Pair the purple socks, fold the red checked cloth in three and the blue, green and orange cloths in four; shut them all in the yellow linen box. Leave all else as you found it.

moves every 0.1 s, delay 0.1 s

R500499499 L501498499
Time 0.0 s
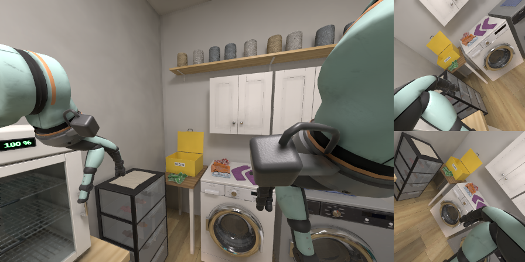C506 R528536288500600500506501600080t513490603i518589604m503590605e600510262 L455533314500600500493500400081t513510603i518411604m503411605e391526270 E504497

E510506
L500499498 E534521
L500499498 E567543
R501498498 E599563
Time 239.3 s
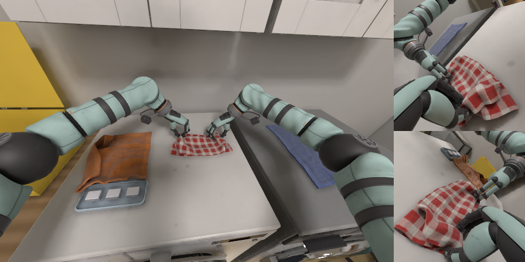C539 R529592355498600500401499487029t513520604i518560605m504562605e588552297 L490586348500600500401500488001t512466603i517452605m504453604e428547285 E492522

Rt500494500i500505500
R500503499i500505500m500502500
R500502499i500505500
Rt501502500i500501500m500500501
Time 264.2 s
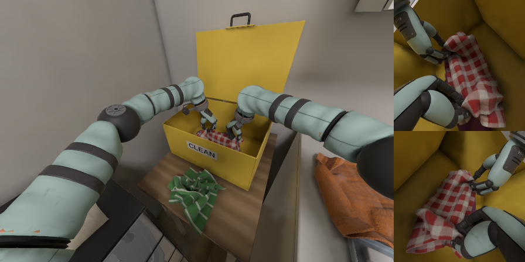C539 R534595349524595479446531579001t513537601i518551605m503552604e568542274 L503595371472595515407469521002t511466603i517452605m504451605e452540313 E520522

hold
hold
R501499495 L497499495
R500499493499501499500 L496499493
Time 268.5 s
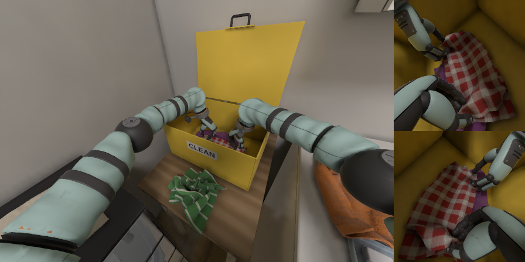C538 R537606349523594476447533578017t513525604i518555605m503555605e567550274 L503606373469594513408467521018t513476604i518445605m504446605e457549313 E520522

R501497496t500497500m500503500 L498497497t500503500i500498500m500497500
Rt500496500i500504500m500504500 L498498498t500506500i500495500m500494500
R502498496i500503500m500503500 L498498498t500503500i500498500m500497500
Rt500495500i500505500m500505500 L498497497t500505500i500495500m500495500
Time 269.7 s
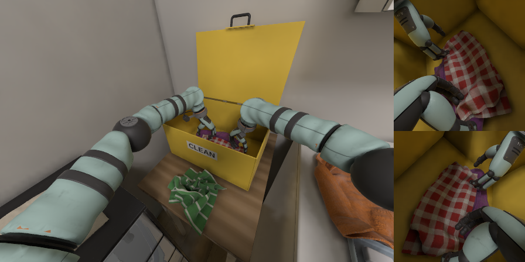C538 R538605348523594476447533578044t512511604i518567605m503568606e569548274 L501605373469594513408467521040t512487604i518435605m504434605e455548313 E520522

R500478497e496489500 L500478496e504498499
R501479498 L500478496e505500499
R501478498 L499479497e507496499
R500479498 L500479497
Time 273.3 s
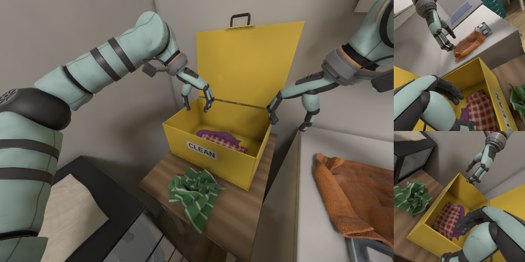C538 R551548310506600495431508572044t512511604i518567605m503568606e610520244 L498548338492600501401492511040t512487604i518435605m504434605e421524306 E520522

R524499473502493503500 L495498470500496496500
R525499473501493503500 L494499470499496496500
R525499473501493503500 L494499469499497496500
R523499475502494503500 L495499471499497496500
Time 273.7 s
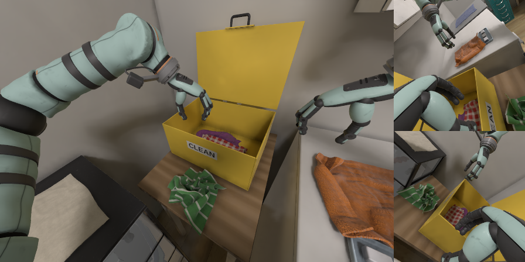C538 R561547299502600499424502564044t512511604i518567605m503568606e619524231 L496548325498600501400498505040t512487604i518435605m504434605e410524301 E520522

R514499485501496501500 L497499482
R505499495
L499499500
hold
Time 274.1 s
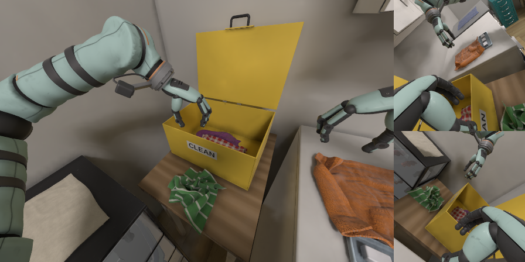C538 R567547294500600500421500561044t512511604i518567605m503568606e623526223 L495548320500600501400500503040t512487604i518435605m504434605e405524298 E520522

hold
hold
L500498499
L500498500
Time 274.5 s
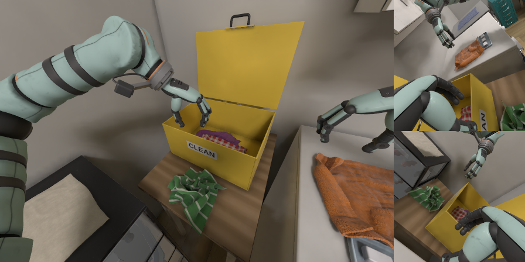C538 R566547294500600500420500561044t512511604i518567605m503568606e623526223 L494548319500600500400500503040t512487604i518435605m504434605e405524298 E520522

R499499500
hold
hold
hold
B498497495
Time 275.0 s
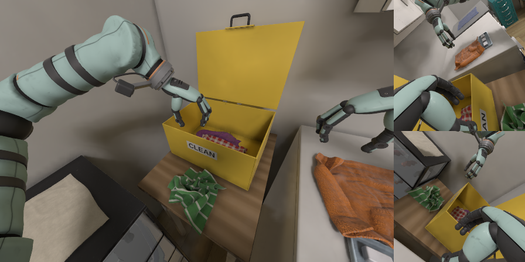C538 R566547294500600500421500561044t512511604i518567605m503568606e623526223 L495547320500600500400500503040t512487604i518435605m504434605e406524298 E520522

B492487482
B483474464
B476465451
L507495492 B473462446
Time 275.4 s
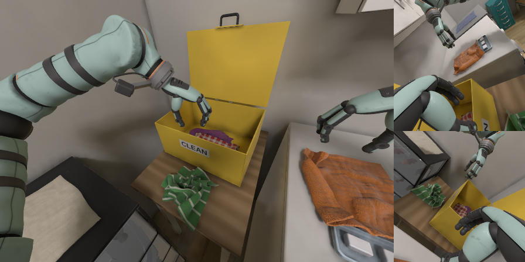C539 R567547293501600499420501561044t512511604i518568605m503568606e626525220 L495548319501600499400501503040t512487604i518435605m504434605e408523295 E520522

B475464449
R495499501500500500500 B481472460
R493499505 B490485478
B497495494
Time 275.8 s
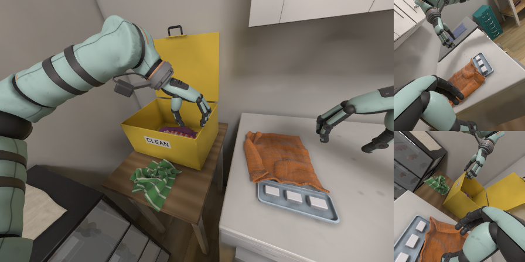C538 R566548294499600501421499561044t512511604i518568605m503568606e621526225 L494547320500600501400500503040t512487604i518435605m504434605e403524300 E520522

B501495500
B501490501
B500484501
B500478500
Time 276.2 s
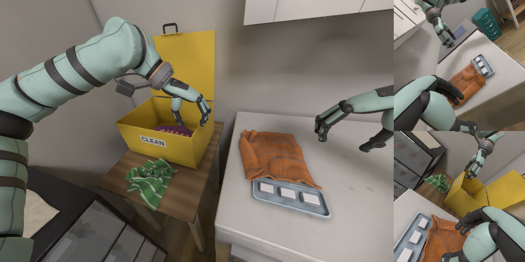C539 R567547294500600499421501561044t512511604i518568605m503568606e625526222 L495548320501600500400501503040t512487604i518435605m504434605e408524297 E520522

B500473499
B500469500
B500464500
B500459500
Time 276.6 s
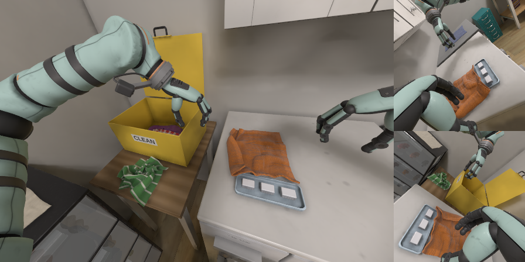C538 R566547294500600500421500561044t512511604i518568605m503568606e623526223 L495548320500600500400500503040t512487604i518435605m504434605e406524298 E520522

B500455500
B500451500
B500447499
B500444499
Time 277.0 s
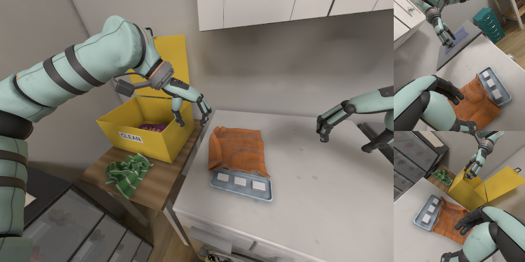C538 R566547294500600500421500561044t512511604i518568605m503568606e624526223 L495547320500600500400500503040t512487604i518435605m504434605e406524298 E520522

B500440500
B500437500
B500434499
B500432499
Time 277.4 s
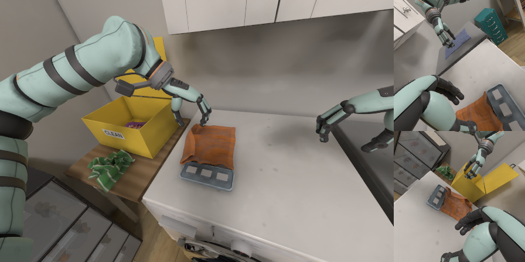C538 R566547294500600500421500561044t512511604i518568605m503568606e624526223 L495548320501600500400501503040t512487604i518435605m504434605e406524298 E520522

R501499498 B500431500
B500430500
B500428499
B500427499
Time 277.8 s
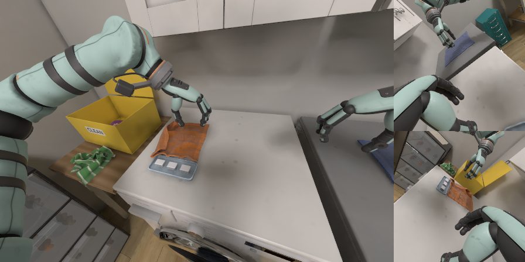C538 R566547294500600500421500561044t512511604i518568605m503568606e623526223 L494548320500600500400500503040t512487604i518435605m504434605e406524298 E520522

B500427499
B500427500
B500428500
B500428499
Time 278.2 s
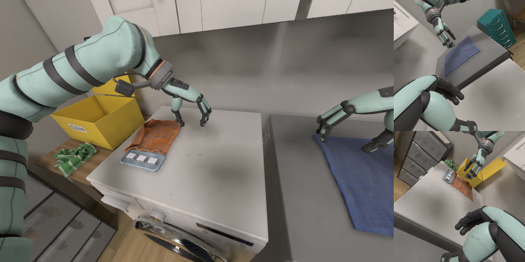C538 R566547294500600500421500561044t512511604i518568605m503568606e623526223 L494548320500600500400500503040t512487604i518435605m504434605e405524298 E520522

B500430499
B500432500
B500434500
B500436499
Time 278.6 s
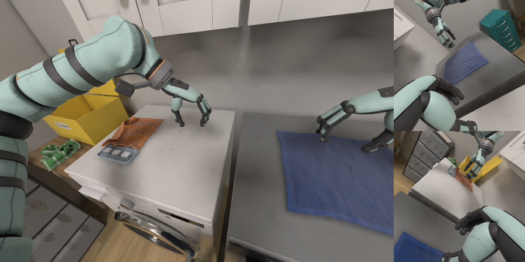C538 R566548294500600500421500561044t512511604i518568605m503568606e623526223 L494547320500600500400500503040t512487604i518435605m504434605e405524298 E520522

B500438499
B500441500
B500445500
B500449500
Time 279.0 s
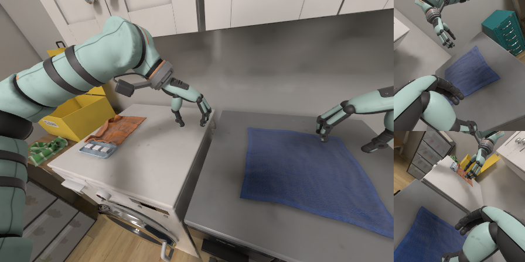C538 R566548294500600500421500561044t512511604i518568605m503568606e623526223 L494547320500600500400500503040t512487604i518435605m504434605e405524298 E520522

B500453500
B500457499
B500461499
B500466500
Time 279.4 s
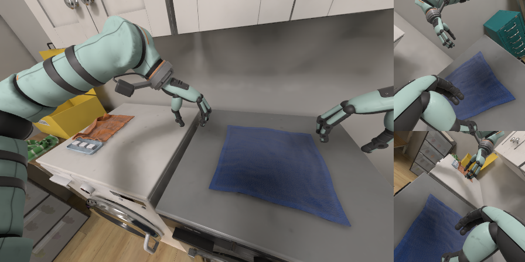C538 R566548294500600500421500561044t512511604i518568605m503568606e623526223 L494547320500600500400500503040t512487604i518435605m504434605e405524298 E520522

B500471500
B500476500
B500481500
B500486500
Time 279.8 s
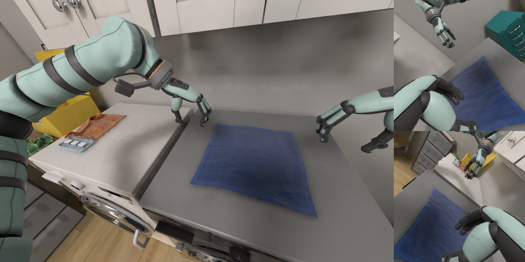C538 R566548294500600500421500561044t512511604i518568605m503568606e623526223 L494547320500600500400500503040t512487604i518435605m504434605e405524298 E520522

B500491500
hold
hold
hold
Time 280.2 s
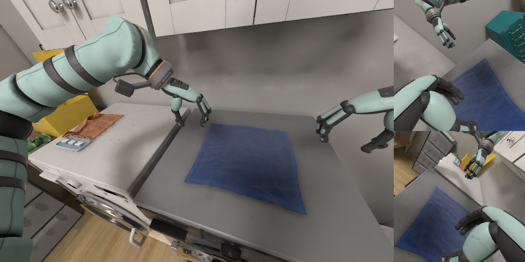C538 R566548294500600500421500561044t512511604i518568605m503568606e622526223 L494547320500600500400500503040t512487604i518435605m504434605e405524298 E520522

hold
hold
hold
E491500
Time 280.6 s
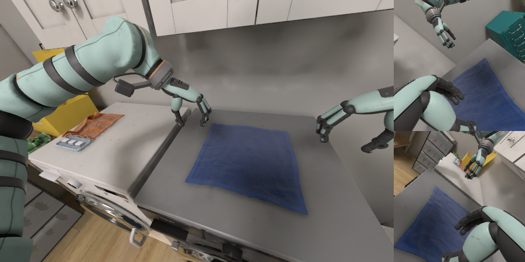C538 R566547294500600500421500561044t512511604i518568605m503568606e623526223 L494548320500600500400500503040t512487604i518435605m504434605e406524298 E520522

E469503
E442506
E426507
E432507
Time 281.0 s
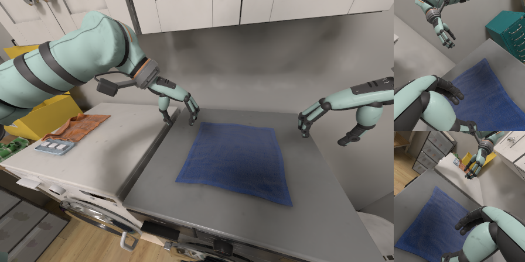C540 R559547300500600500415500552044t512511604i518568605m503568606e623526235 L485547319500600500400500492040t512487604i518435605m504434605e398523288 E514523

E456504
hold
hold
hold
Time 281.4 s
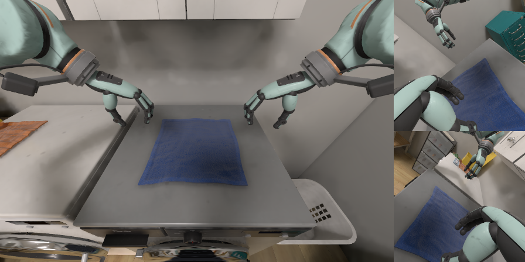C542 R541546311500600500405500532044t512511604i518568605m503568606e618525262 L465546313500600500404500470040t512487604i518435605m504434605e387522263 E500524

hold
hold
hold
R487508496500497500500t500499500i500501500 L511508514503502501500t500501500i500499500m500499500
R474518494500495500500t500498500m500501500 L521518530506503502500t500502500i500497500m500497500
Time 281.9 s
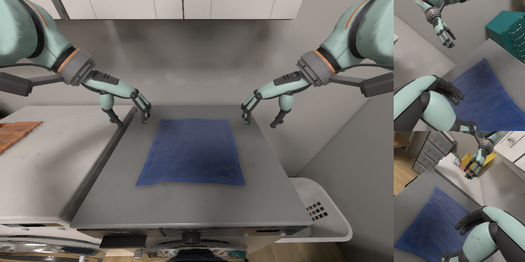C541 R540547311500600500405500531044t512511604i518568605m503568606e617525263 L464547313500600501405500470040t512487604i518435605m504434605e387523263 E500524

R470522495500494500500 L525522536506504502500
R470521495500494500500t500498500i500502500m500502500 L525522536507504501500t500502500
R470521493500494500500 L525521535508504501500t500502500i500498500m500498500
R470520492501494501500t500498500i500502500m500502500 L525521534507504502500t500503500i500498500m500498500
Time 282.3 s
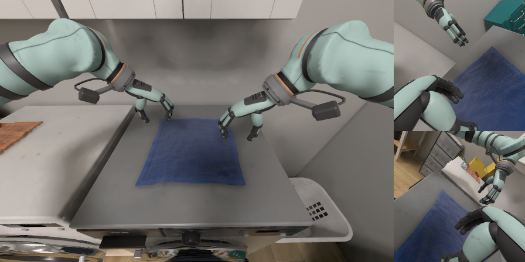C542 R526557309501600500402501522047t512509605i518569605m503569606e612528270 L475556329498599510403500476045t512489604i518432605m504432605e396527275 E500524

R470520492501494501500 L525521534507503502500i500498500m500498500
R471521494500494500500 L525522535508503501500
R475519495500494500500 L521521532508503502500e529514518
R480517496500495501500 L517519529507503502500e528511515
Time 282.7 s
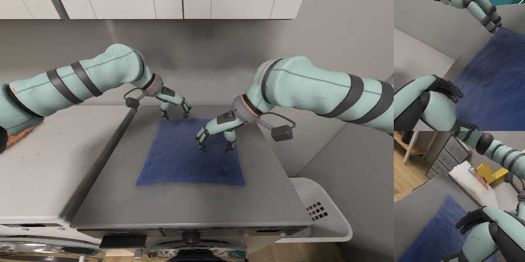C542 R513566307501600500401501512050t512508605i518570605m503571606e604533279 L486566345496598520402500481049t512491604i518430605m503430605e409534285 E500524

R482517496500496501500 L516516527507502501500
R483517496501496500500 L516517527507502501500
R483516496501495500500 L515518528506502502500
R483517496500495500500 L515518528506502502500
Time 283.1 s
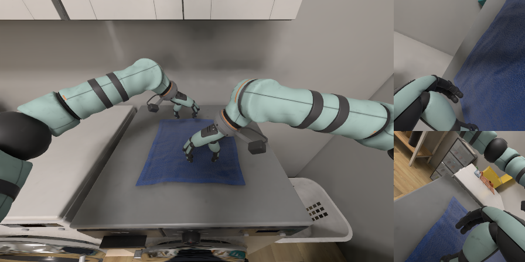C542 R505575306500600500400500506050t512508605i518570605m503571606e598538284 L493575358495596528401499485049t512492604i518430605m503430605e421539291 E500524

R483517496500496500500 L515517527507502502500
R483516497500496500500 L515517525507502502500
R490518498 L509519515
R497519498 L503519504
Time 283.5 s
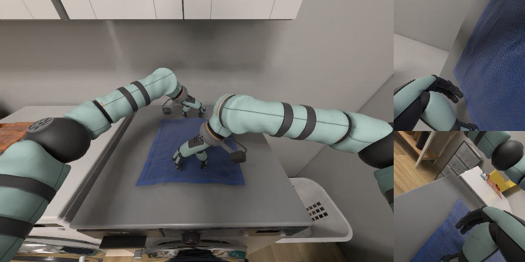C542 R498583305501600500400501499050t512508605i518570605m503571606e591543287 L499583370493593536401497488049t512492604i518430605m503430605e435545294 E500524

R499511498 L500511499
hold
hold
hold
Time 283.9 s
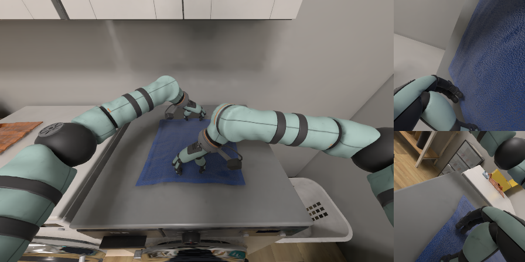C542 R498587304501600500400501499050t512508605i518570605m503571606e591546288 L499587371493593537401497488049t512492604i518430605m503430605e437548295 E500524

L500499498
hold
R500499500
Re500499500
